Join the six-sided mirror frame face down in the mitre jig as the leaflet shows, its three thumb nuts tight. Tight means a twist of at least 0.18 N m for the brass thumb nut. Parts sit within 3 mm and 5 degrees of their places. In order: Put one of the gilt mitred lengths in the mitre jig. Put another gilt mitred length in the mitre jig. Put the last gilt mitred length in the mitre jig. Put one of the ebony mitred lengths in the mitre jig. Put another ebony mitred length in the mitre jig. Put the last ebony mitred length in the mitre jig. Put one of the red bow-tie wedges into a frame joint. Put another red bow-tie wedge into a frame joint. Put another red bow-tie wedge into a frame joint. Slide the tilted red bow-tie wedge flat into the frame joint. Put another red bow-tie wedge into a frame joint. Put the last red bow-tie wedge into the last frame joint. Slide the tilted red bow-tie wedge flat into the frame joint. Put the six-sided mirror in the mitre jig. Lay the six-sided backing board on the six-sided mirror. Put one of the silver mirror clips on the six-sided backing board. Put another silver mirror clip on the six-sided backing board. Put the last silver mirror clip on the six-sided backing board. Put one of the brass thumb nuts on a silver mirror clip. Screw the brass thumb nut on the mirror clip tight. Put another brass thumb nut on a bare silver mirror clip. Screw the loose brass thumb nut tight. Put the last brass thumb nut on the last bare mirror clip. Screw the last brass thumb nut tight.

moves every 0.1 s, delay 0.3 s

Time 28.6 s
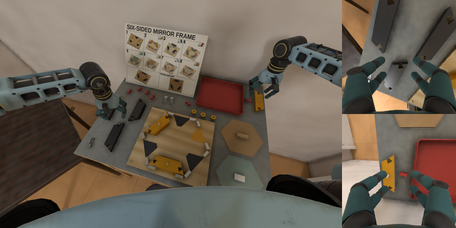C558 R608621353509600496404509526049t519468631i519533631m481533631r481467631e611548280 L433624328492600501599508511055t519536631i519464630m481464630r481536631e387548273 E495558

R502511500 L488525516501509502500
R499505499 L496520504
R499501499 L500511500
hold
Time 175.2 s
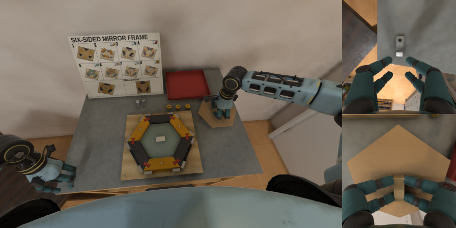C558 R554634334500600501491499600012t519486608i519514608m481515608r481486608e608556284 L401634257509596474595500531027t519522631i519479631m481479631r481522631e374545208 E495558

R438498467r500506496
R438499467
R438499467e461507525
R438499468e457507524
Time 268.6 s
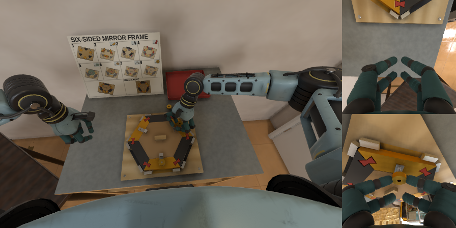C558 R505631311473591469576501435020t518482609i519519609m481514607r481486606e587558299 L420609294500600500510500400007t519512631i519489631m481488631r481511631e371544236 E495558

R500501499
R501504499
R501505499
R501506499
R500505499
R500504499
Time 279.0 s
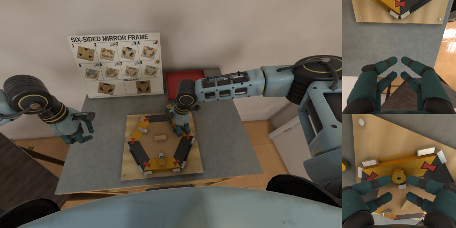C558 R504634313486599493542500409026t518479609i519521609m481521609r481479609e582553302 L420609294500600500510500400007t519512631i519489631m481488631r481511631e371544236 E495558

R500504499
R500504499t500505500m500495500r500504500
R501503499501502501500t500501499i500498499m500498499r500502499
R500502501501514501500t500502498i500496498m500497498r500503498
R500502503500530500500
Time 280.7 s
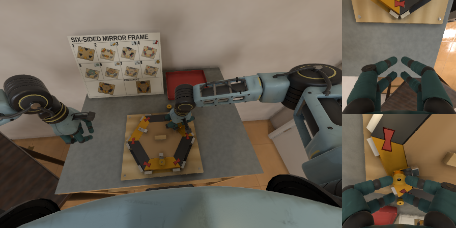C558 R507635321496599514403500477018t518483608i519518608m481514607r481486607e582558302 L420609294500600500510500400007t519512631i519489631m481488631r481511631e371544236 E495558

R511502492500574500500e495515498
R509502490500574499500e496514498
R507502488500574499500e497515497
R504502487500575499500e498513497
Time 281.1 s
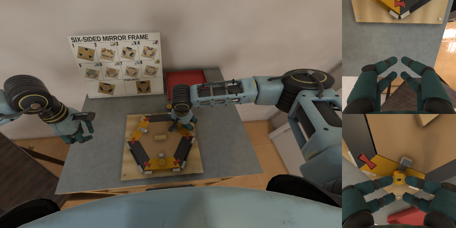C558 R512635320509599512420500559018t518483608i519518608m481514607r481486607e580561301 L420609294500600500510500400007t519512631i519489631m481488631r481511631e371544236 E495558

R502502487500575499500
R499502487500574499500
R497502488500574499500
R495502490500573500500
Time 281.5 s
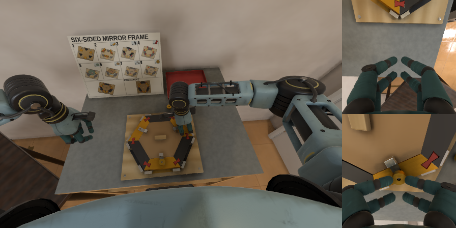C558 R514635316515599501493500600018t518483608i519517608m481514607r481486607e579566301 L420609294500600500510500400007t519512631i519489631m481488631r481511631e371544236 E495558

R494502492500565500500e504511494
R495501494499553500500t500501500i500498499
R497501496499534500500i500499500
R499500498499518500500t500499500i500501500m500501500r500499500
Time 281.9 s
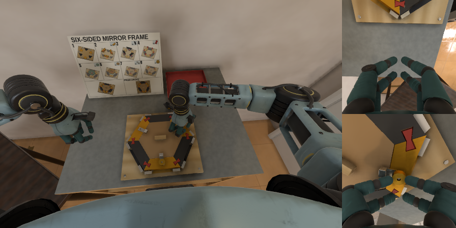C558 R512635312510599489572500570018t518483608i519517608m481514607r481486607e580571298 L420609294500600500510500400007t519512631i519489631m481488631r481511631e371544236 E495558

R501499498t500497500i500503500m500503500r500497500
R502498499500500500500
R504497500500486500500
R506496501500471500500
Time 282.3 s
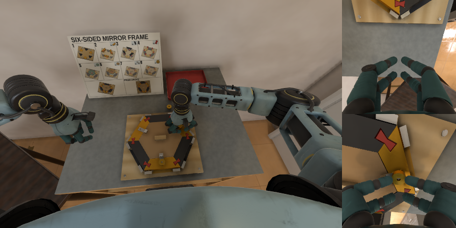C558 R510635311504599485596500529019t518482608i519518608m481514607r481486607e581573297 L420609294500600500510500400007t519512631i519489631m481488631r481511631e371544236 E495558

R507497503500453500500t500501500m500503500r500498500
R508498506500440500500t500500501i500500501m500503501r500497501
R508499508501432500500i500501501m500503501r500497502e495486507
R507500509501429500500e496484507
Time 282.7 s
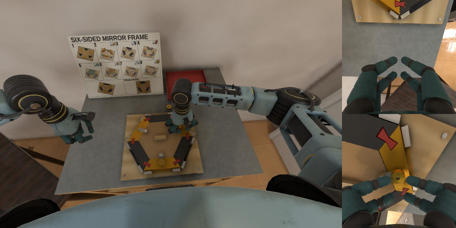C558 R511634311506599486591500541024t518479608i519520608m481517607r481483607e581572297 L420609294500600500510500400007t519512631i519489631m481488631r481511631e371544236 E495558

R505500511501428500500m500502501
R502499511500428500500r500499501
R499499511500428499500
R497499510500428499500e501486504
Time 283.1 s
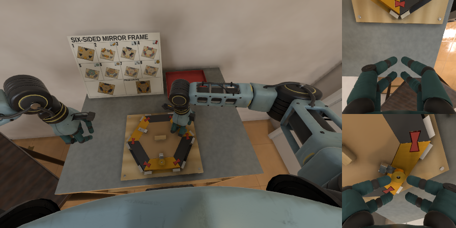C558 R513634313514599494539500592025t518479609i519521608m481520608r481480608e580568299 L420609294500600500510500400007t519512631i519489631m481488631r481511631e371544236 E495558

R495499509500427500500e502486503
R493499508500427500500e504486502
R491500506500428500500e505488501
R490500504501428500500e504488501
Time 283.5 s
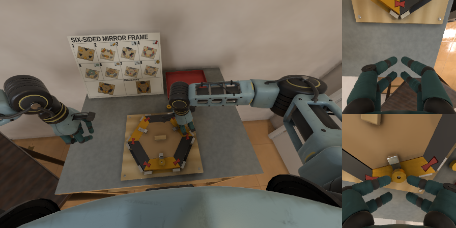C558 R513634318514599507456500590025t518479609i519521609m481521609r481479609e580564301 L420609294500600500510500400007t519512631i519489631m481488631r481511631e371544236 E495558

R489499501500428500500
R489499498500428500500
R490499496500428500500
R491500494500428501500e503490500
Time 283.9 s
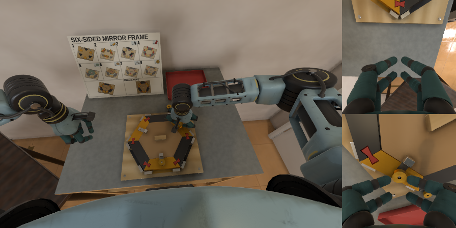C558 R510634321504599515403500526025t518479609i519521609m481521609r481479609e581559301 L420609294500600500510500400007t519512631i519489631m481488631r481511631e371544236 E495558

R492499492500428501500
R493499490500428501500
R495499489501428500500
R498500488501429500500
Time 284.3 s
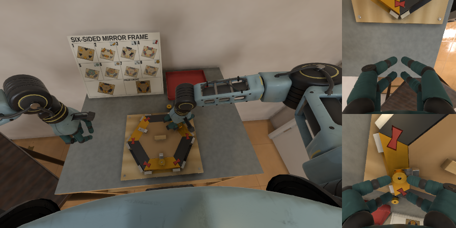C558 R506634320492599513417500444025t518479609i519521609m481521609r481479609e583556301 L420609294500600500510500400007t519512631i519489631m481488631r481511631e371544236 E495558

R500500489500437500500
R501500490500448501500e496495502
R501499493500467501500e498497501
hold
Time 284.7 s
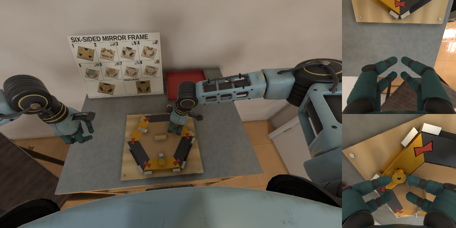C558 R504634316485599502487500401025t518479609i519521609m481521609r481479609e583554301 L420609294500600500510500400007t519512631i519489631m481488631r481511631e371544236 E495558

hold
hold
R501500500500500500500
hold
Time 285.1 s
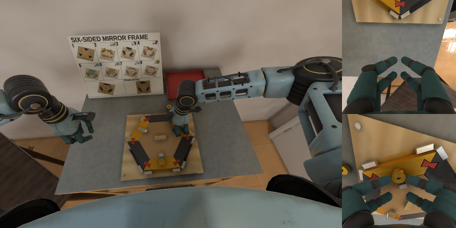C558 R504634314485599495534500406025t518479609i519521609m481521609r481479609e583553302 L420609294500600500510500400007t519512631i519489631m481488631r481511631e371544236 E495558

hold
hold
R501502499t500505500i500495500m500495500r500505500
R501504499
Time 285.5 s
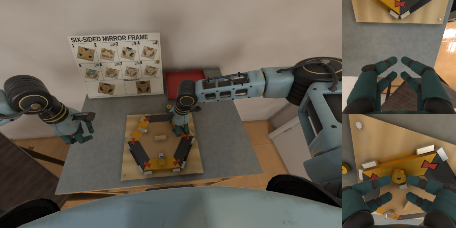C558 R504634314485599495535500406025t518479609i519521609m481521609r481479609e583554302 L420610294500600500510500400007t519512631i519489631m481488631r481511631e371544236 E495558

R501504499t500505500r500505500
R501503499500502500500t500501499i500498499m500498499r500502499
R501502501500514500500t500502498i500496498m500498498r500503498
R500502503500530500500
R501502507500548500500i500497499
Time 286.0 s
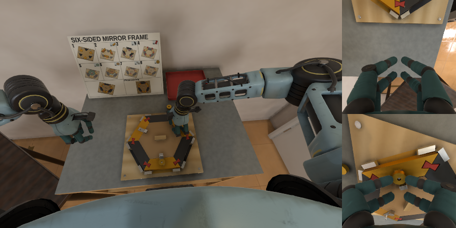C558 R504635314485599495534500406019t518483609i519518609m481517609r481484609e582554302 L420610294500600500510500400007t519512631i519489631m481488631r481511631e371544236 E495558

R502502509500562500500e502503499
R504502510500570500500e499504500
R506502510500573501500e498505500
R509502509500574501500
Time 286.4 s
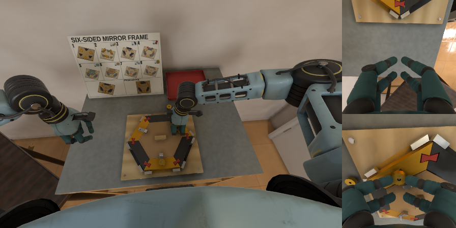C558 R503635316485599501498500400018t518483608i519518608m481515607r481486607e583555302 L420610294500600500510500400007t519512631i519489631m481488631r481511631e371544236 E495558

R511501507500575501500
R512501505500575500500
R513502503501574500500
R514502500501574500500e494511500
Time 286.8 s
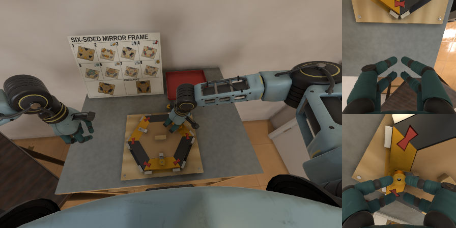C558 R505635320490599512423500436018t518483608i519518608m481515607r481486607e583556302 L420609294500600500510500400007t519512631i519489631m481488631r481511631e371544236 E495558

R514502498501574500500e494510500
R513502495501575500500e494511500
R512502493500575500500e495513499
R510502491500574500500e495514498
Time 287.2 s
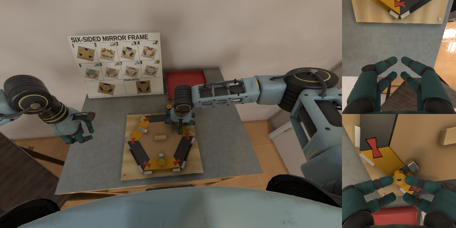C558 R509635321502599515402500517018t518483608i519518608m481515607r481486607e581560301 L420609294500600500510500400007t519512631i519489631m481488631r481511631e371544236 E495558

R508502489500574499500e496515497
R506502488500574499500e497516496
R504502487500575499500e499515496
R501502487500575499500e500515495
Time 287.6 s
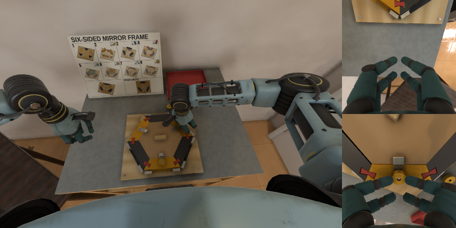C558 R513635318513599508450500586018t518483608i519518608m481515607r481486607e580564301 L420609294500600500510500400007t519512631i519489631m481488631r481511631e371544236 E495558

R498502488500574499500e501515494
R496502489500574500500e502515493
R494502490500573500500e504514493
R494502492499565500500
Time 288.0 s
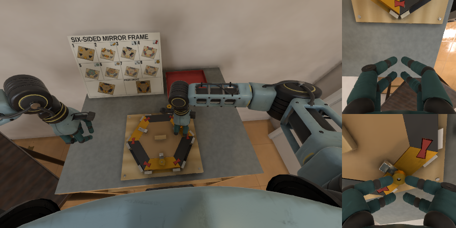C558 R513635314514599495534500594018t518483608i519517608m481515607r481486607e579568300 L420609294500600500510500400007t519512631i519489631m481488631r481511631e371544236 E495558

R494502495499553500500t500501500i500498499
R497501497499534500500i500499500
R499500498500518500500t500499500i500501500m500501500r500499500
R501499498t500497500i500503500m500503500r500497500
